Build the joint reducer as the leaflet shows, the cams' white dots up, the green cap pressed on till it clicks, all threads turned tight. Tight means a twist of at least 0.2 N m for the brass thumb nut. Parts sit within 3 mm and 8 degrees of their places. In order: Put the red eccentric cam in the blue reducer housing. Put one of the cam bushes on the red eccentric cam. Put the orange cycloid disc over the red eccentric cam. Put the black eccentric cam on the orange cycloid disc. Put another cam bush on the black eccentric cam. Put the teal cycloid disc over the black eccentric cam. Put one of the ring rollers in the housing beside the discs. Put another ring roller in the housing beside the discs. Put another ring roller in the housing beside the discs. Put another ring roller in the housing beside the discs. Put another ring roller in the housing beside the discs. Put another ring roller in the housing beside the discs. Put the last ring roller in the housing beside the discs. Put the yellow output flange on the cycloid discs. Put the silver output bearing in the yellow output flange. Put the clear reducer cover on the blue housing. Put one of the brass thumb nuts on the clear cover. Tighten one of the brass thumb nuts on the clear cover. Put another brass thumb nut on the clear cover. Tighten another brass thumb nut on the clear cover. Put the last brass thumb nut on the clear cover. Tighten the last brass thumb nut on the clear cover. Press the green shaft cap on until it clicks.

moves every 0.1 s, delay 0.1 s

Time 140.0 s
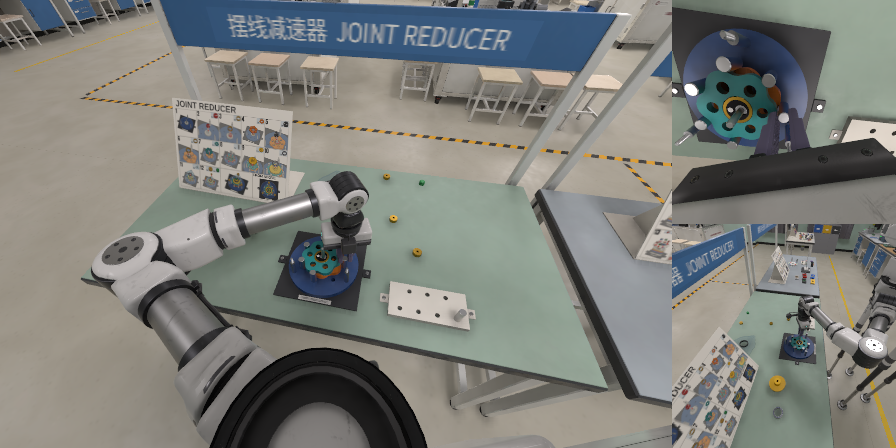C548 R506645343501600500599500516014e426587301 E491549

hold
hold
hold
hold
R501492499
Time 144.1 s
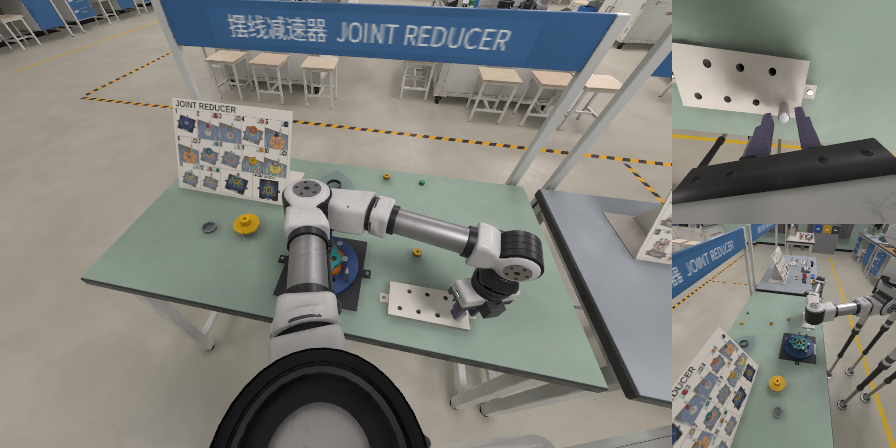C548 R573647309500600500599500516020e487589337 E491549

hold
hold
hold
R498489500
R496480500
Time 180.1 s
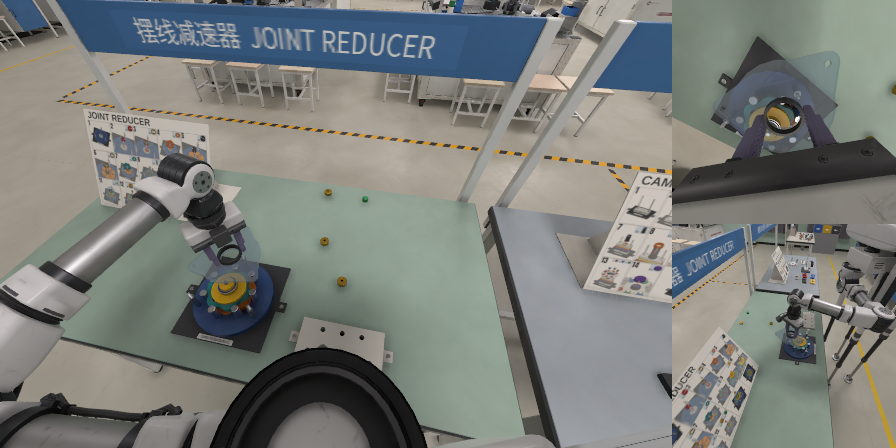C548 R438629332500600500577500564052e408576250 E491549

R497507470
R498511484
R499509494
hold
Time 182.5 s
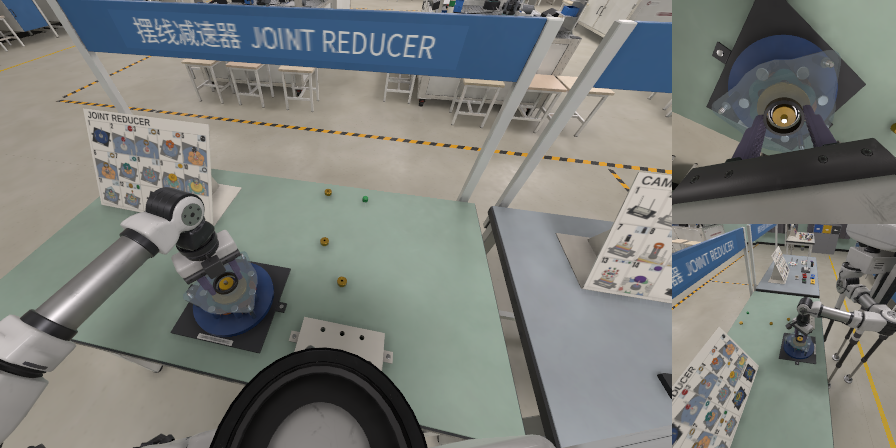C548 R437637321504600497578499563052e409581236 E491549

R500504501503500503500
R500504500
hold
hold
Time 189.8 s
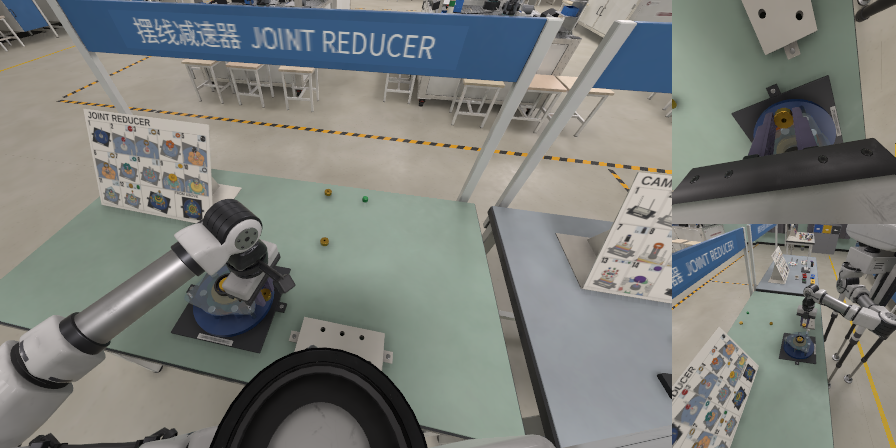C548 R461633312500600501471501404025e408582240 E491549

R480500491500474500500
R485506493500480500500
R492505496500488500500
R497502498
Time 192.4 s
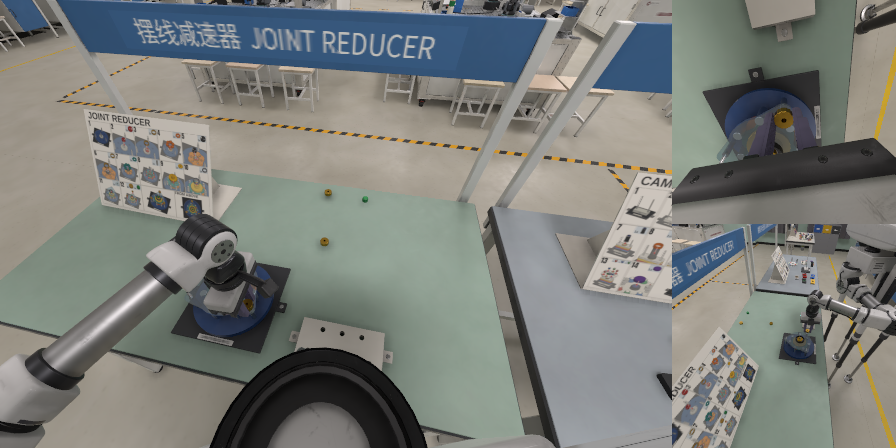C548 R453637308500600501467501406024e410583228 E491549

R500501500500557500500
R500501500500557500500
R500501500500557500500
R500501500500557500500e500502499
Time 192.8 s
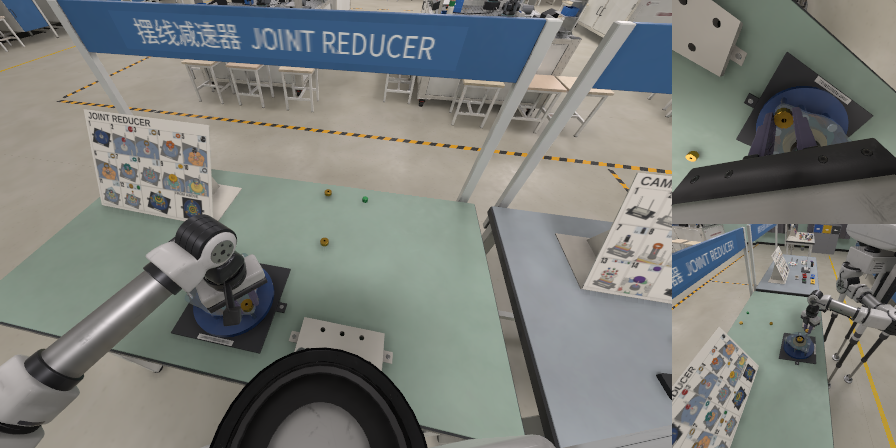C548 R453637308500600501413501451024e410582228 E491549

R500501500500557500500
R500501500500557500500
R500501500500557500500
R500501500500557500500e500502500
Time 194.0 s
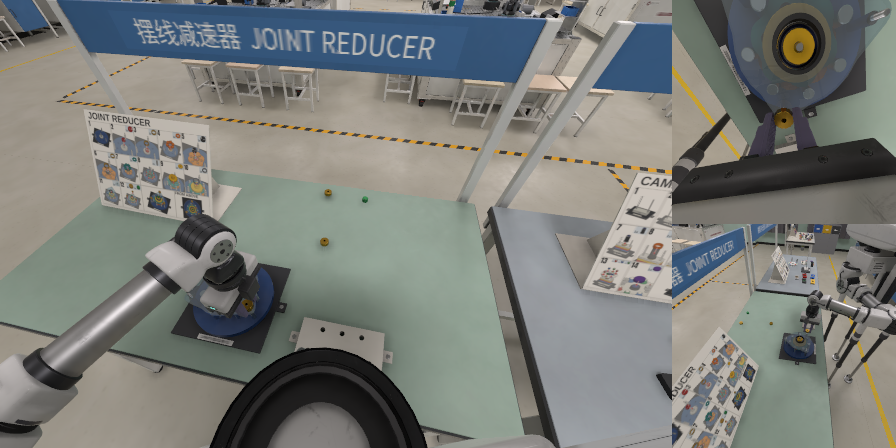C548 R453637308501600500549500587024e410581228 E491549

R499501500500556500500e501502502
R499501500500557501500
R499501500500557501500
R500502500500553500510
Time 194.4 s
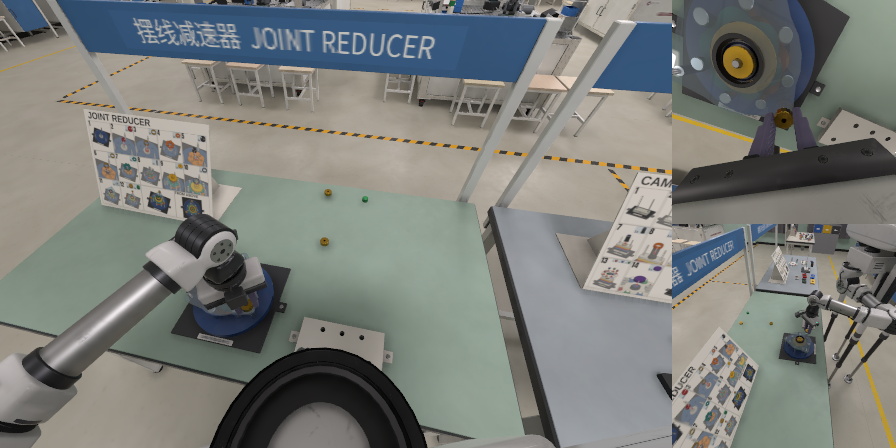C548 R453637308501600500594499533024e410581228 E491549

R500502500500534500500
hold
R500501500500502501500
hold
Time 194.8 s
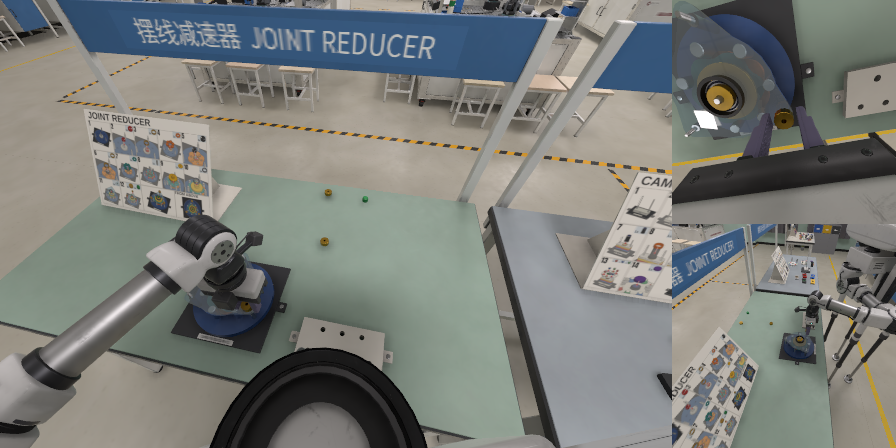C548 R453638308501600500599500483034e410581228 E491549

R500499500500500500500
hold
hold
R499500500500477500500e500503499
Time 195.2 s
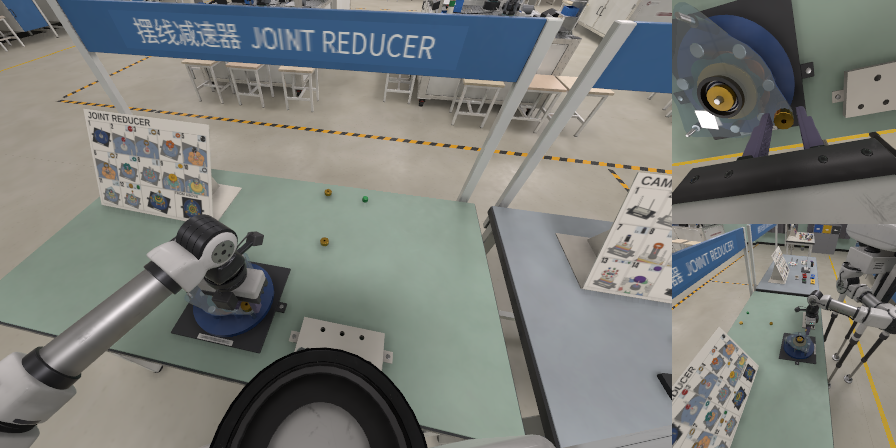C548 R453637308500600500599500483034e410580228 E491549

R500500500500453500500
R500501500500443500500
R500501500500443500500
R500500500500442500500e500504500
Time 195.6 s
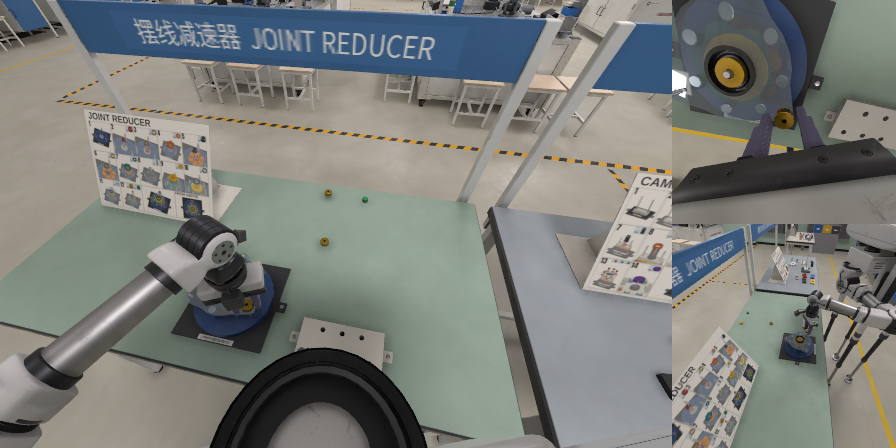C548 R453638308500600500594500535034e410581228 E491549

R500499500500442500500
R500500500500443499500
R500500500500443500500
R500500500500442500500
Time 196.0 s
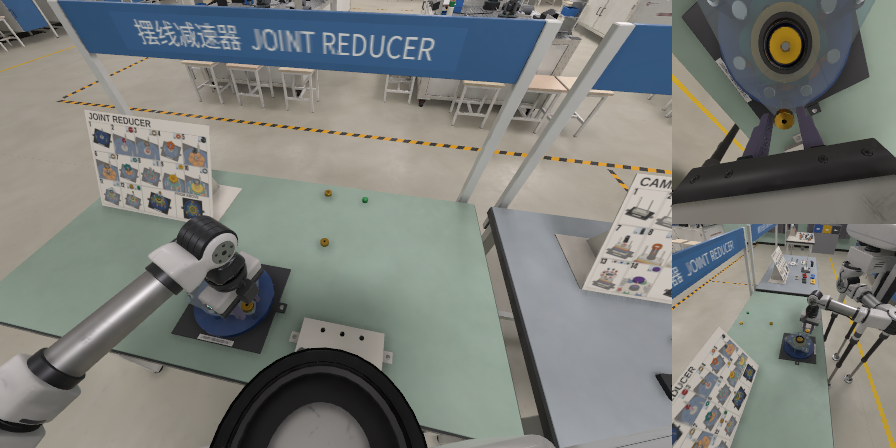C548 R453638308501600500536500593034e410582228 E491549

R501500500500442500500e500504500
R500500500500442500500
R500500501500443500500
R500500500500443500500
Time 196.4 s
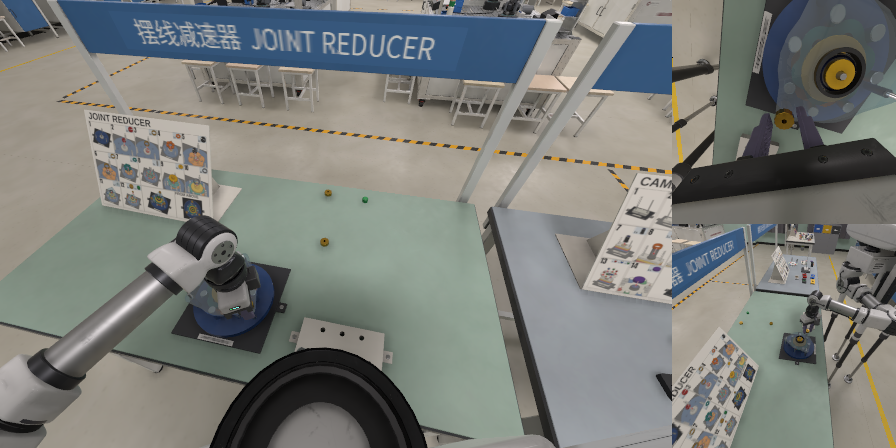C548 R453638308501600500455500589034e410583228 E491549

R500500500501443500500
R500500500501442500500e501503499
R500500500500442500500
R500500500500443500500
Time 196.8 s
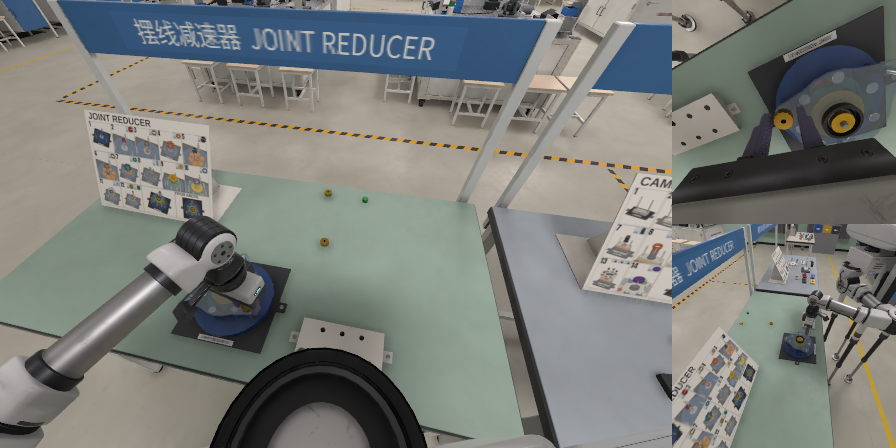C548 R453638308501600501404500526034e410583228 E491549

R500500500500443500500e500502500
R500500500500442500500
R500500500500442500500
R500500500500443500500e500502500
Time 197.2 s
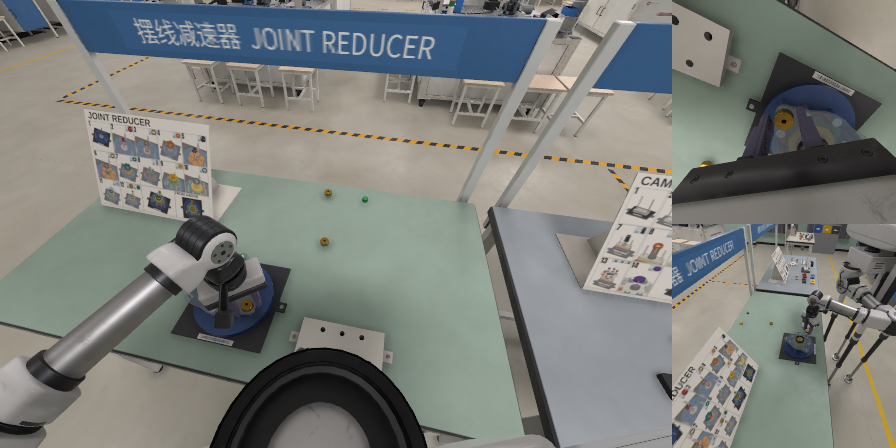C548 R453637308500600501422501438034e410583228 E491549

R500500500500443500500
R500500500500442500500
R500501500500442500500
R500500500500442500500e500503501
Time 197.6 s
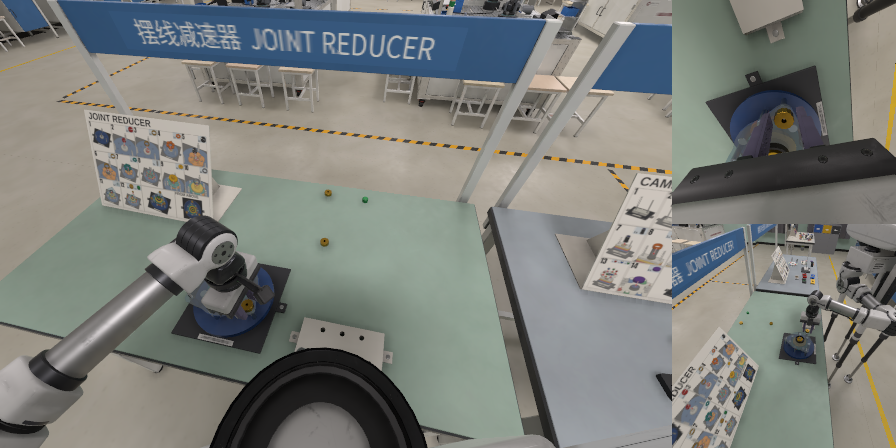C548 R453638308500600500484501401034e410584228 E491549

R500500500500446500500
R500500500500466500500
R500500500500487500500
hold
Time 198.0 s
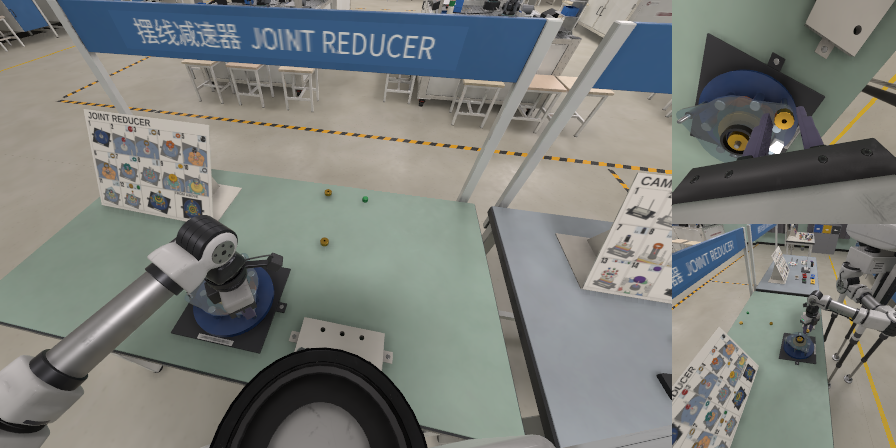C548 R453638308500600500553500415034e410584228 E491549

R500500500500500500465
hold
hold
hold
hold
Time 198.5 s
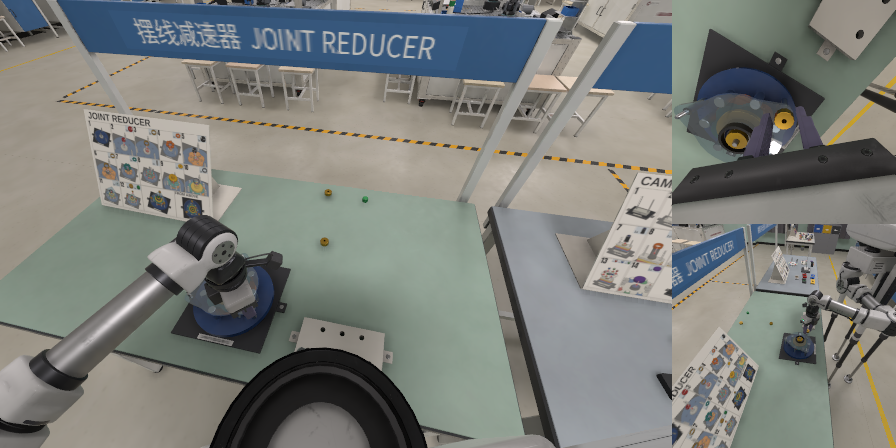C548 R453638308500600500553500415025e410584228 E491549

hold
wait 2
R500500500500524500500
R500500500500547500500
R500500500500557500500e500500499
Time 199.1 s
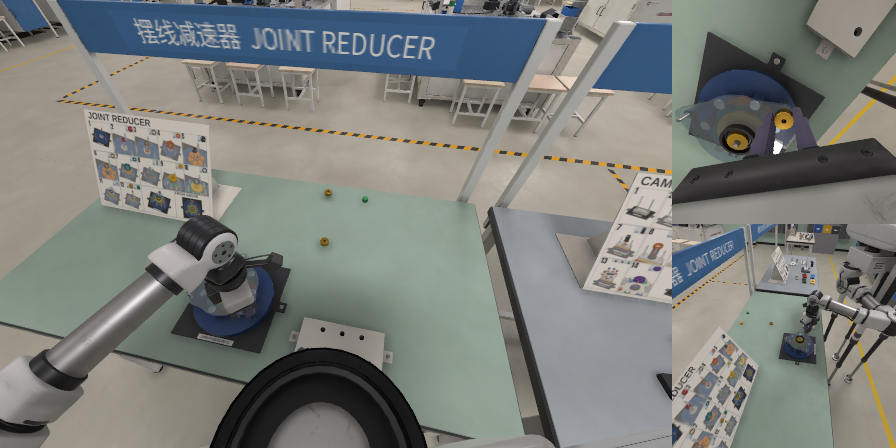C548 R453638308500600500533500406025e410583228 E491549

R500500500500557500500
R500500500500557500500
R500500500500557500500
R500500500500558500500e500502499
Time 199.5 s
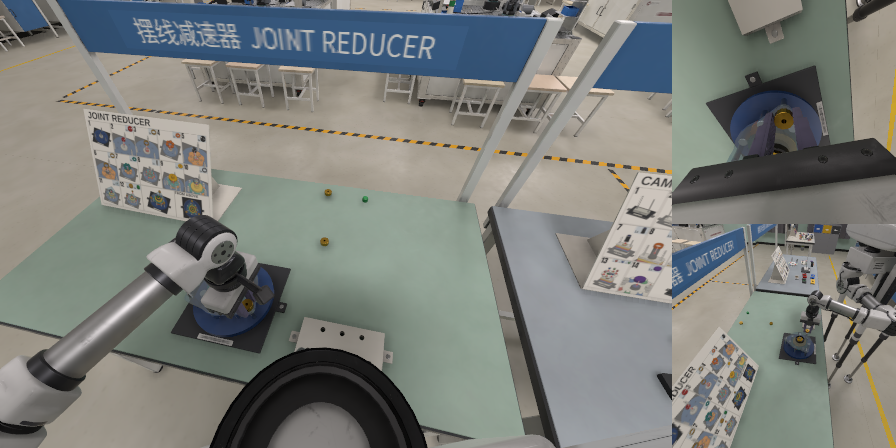C548 R453637308500600501462501407025e410583228 E491549

R500500500500558500500
R500500500500558500500
R500500500500558500500
R500500500500557500500
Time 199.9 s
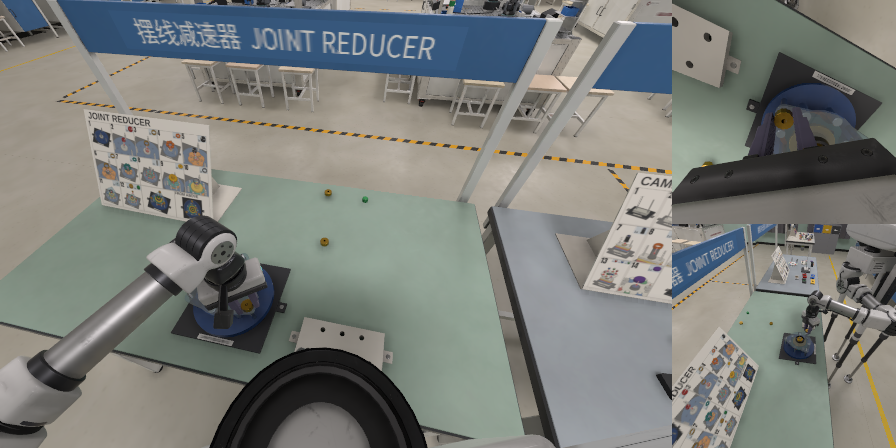C548 R453638308501600501403501476025e410583228 E491549

R500500500500557500500
R500500500500558500500e500500501
R500500500500558500500
R500500500500558500500
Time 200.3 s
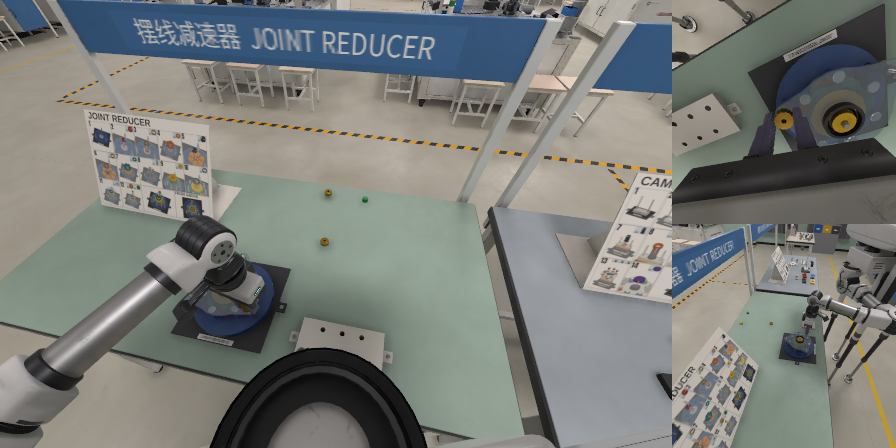C548 R453638308501600500412501547025e410582228 E491549

R500500500500558500500
R500500500500557500500e500501501
R500500500500557500500
R500500500500558500500
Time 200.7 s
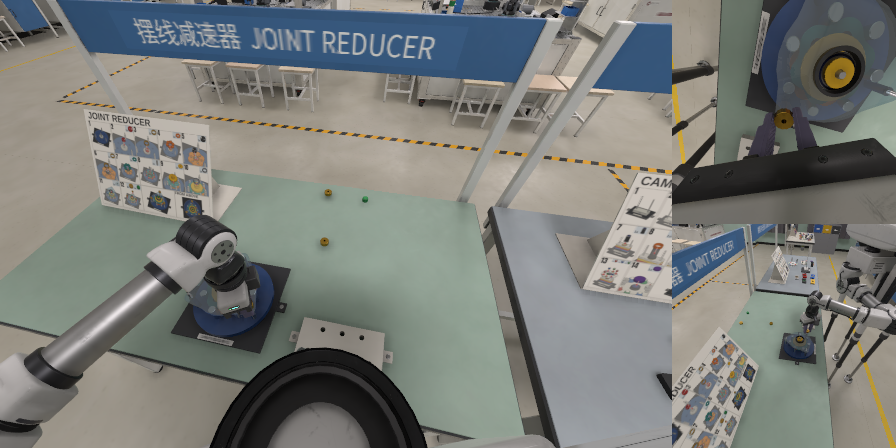C548 R453638308501600500486500599025e410582228 E491549

R500500500500558500500
R500500500500558500500
R500500500500557500500e500503500
R500501500500557500500
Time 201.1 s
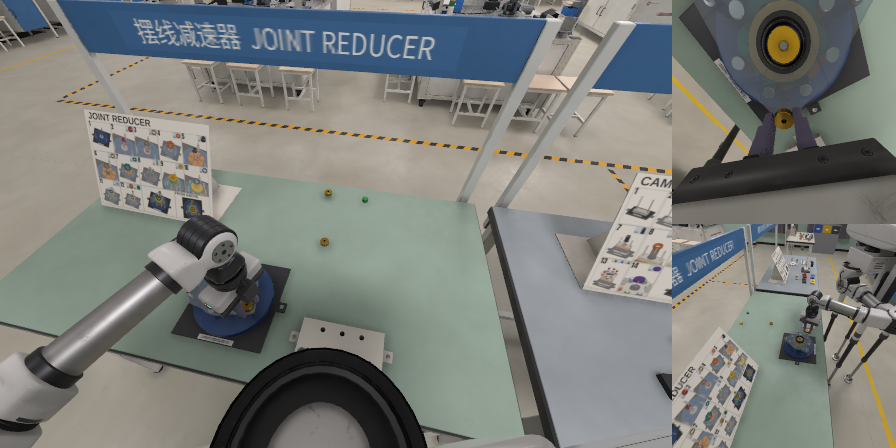C548 R453638308501600500556500583025e410581229 E491549

R500501500500558500500
R500501500500558500500
R500501500500554500510
R500501500500534500500
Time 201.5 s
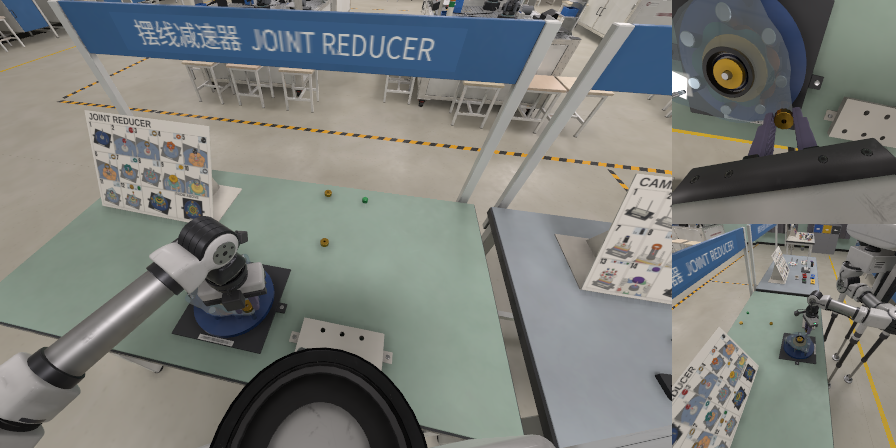C548 R453639308500600500600500504025e410581229 E491549

R500500500500513500500
hold
hold
hold
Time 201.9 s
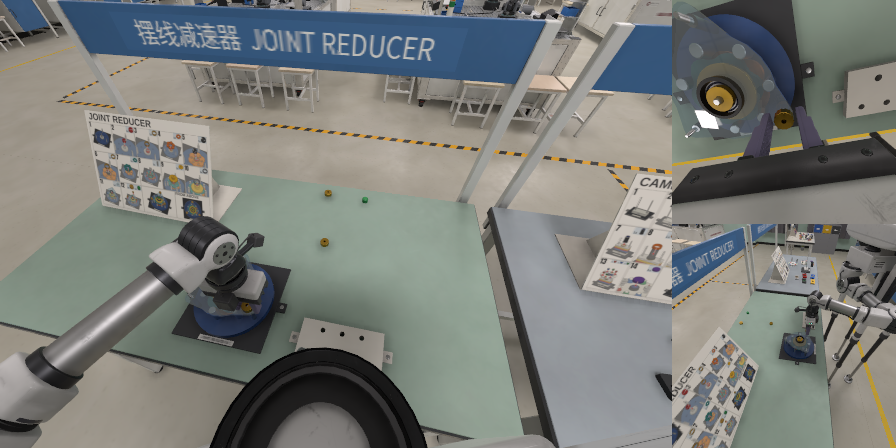C548 R453639308500600500599500483035e410581229 E491549

hold
hold
R500500500500477500500e500506500
R500500500500454500500
R500500500500443500500
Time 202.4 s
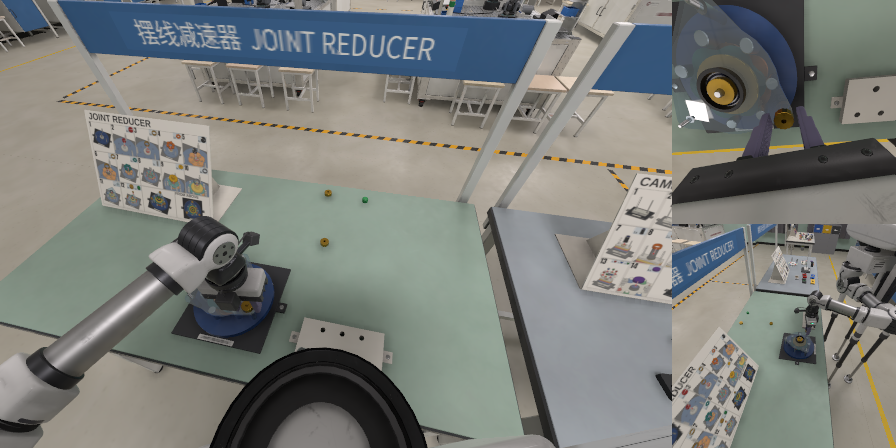C548 R453638308500600500599500515035e410582229 E491549

R500500500500442500500
R500501500500442500500
R500500500500443500500e500503500
R500500500500443500500
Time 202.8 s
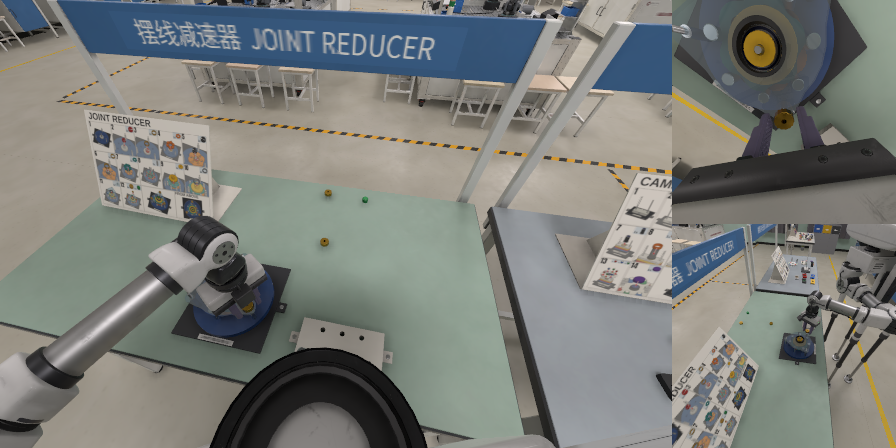C548 R453638308500600500555500584035e410582229 E491549

R500500500500442500500
R500500500500442500500
R500500500501443500500e501503499
R500500500501443500500
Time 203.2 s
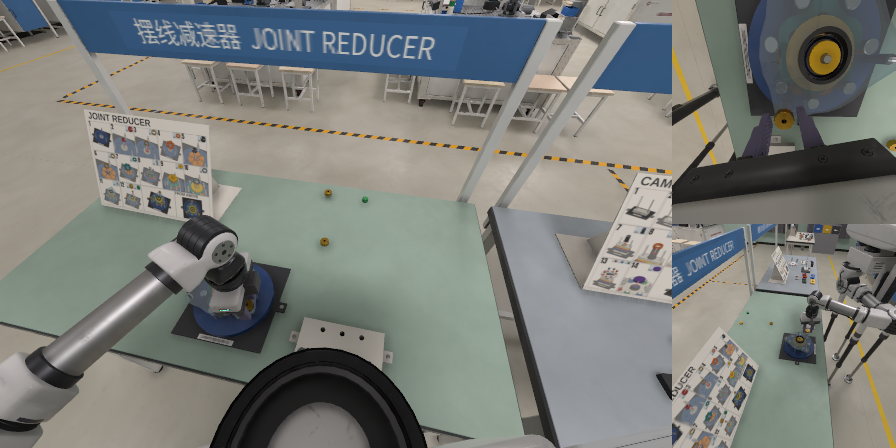C548 R453638308500600500475500597035e410582228 E491549

R500500500500442500500
R500500500500442500500e500503500
R500500500500443500500
R500500500500443500500
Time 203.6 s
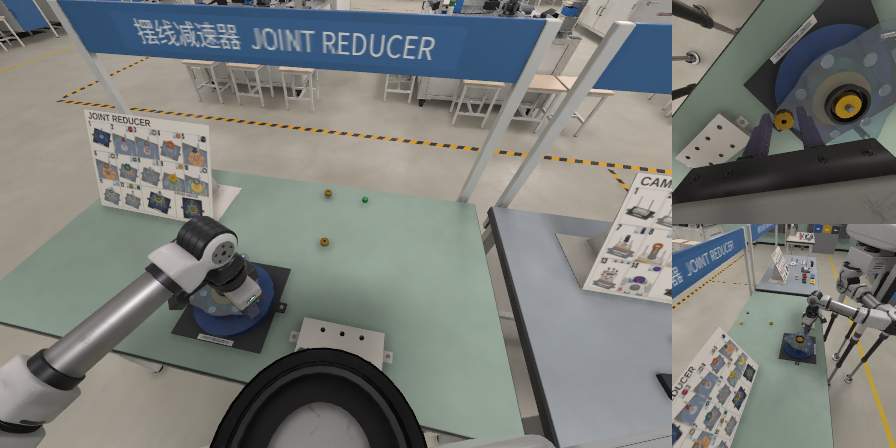C548 R453638308500600500416500555035e410583228 E491549

R500500500500442500500
R500500500500442500500e500502500
R500500500500443500500
R500500500500443500500
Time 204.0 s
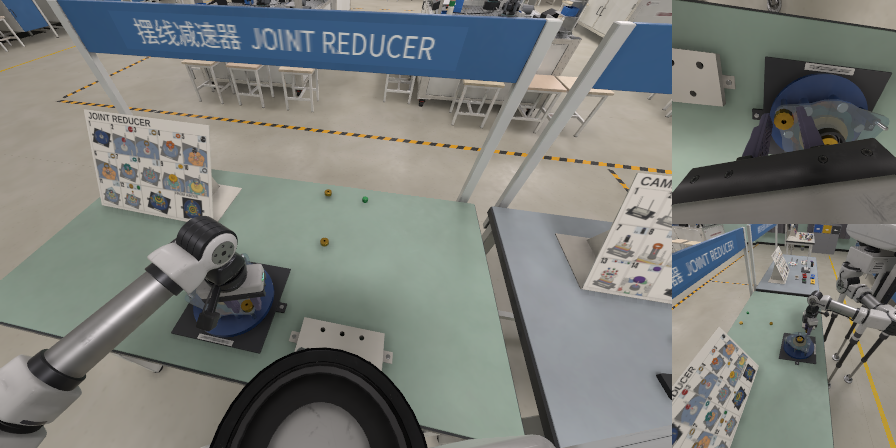C548 R453638308501600500406501465035e410583228 E491549

R500500500500443500500e500504499
R500500500500442500500
R500500500500442500500
R500500500500443500500
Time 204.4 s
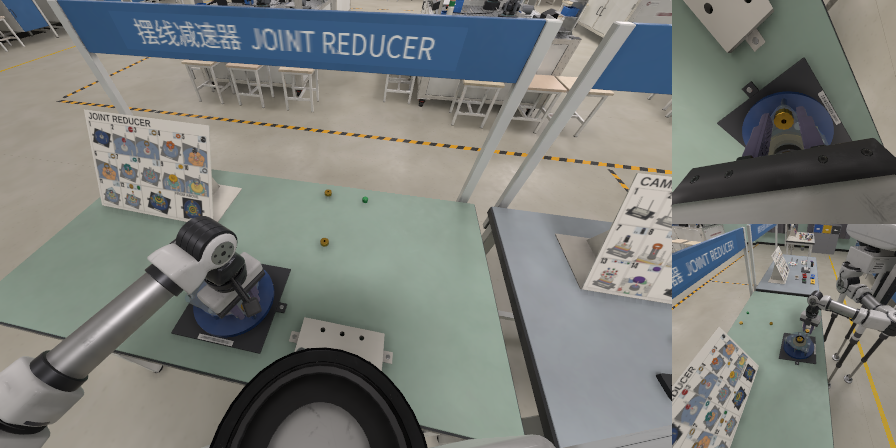C548 R453638308501600500454501411035e410584228 E491549

R500500500500443500500e500502500
R500500500500442500500
R500500500500446500500e500503500
R500500500500466500500
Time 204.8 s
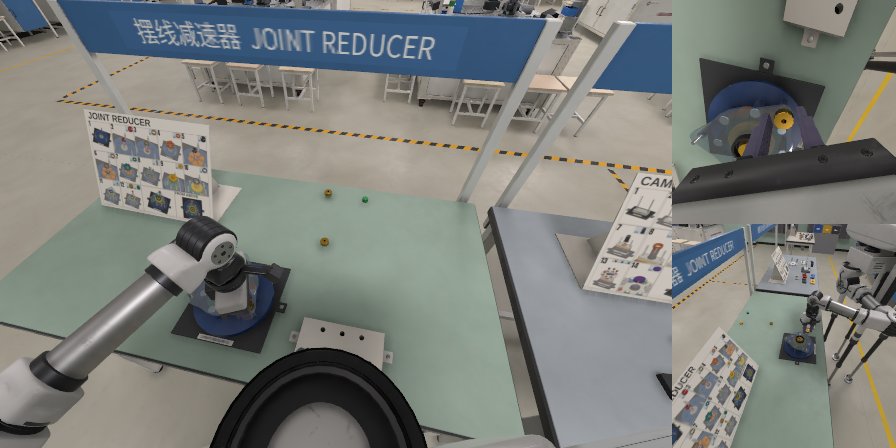C548 R453638308500600501543500410035e410585228 E491549

R500500500500487500500
hold
R500500500500500500465
hold
hold
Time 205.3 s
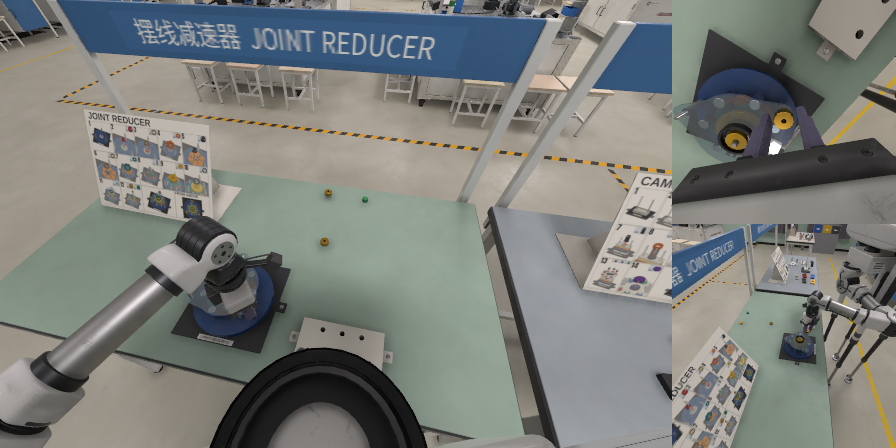C548 R453638308500600501553500415035e410585228 E491549

hold
hold
hold
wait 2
R500500500500523500500
